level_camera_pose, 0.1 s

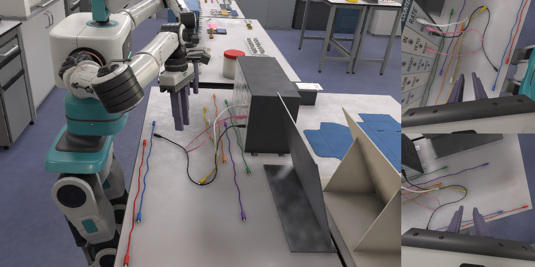R -25 521 995, 13 99 -5, -39 0 -92, 30. L -3 565 1347, 12 97 -21, -88 0 -48, 23. Base. Camera 1593, 3 48 87, 100 -5 0
R494630499513599495461500408030 L499641587512597479412500452023 B500500500

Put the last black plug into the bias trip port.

L496641584505597477403500477023
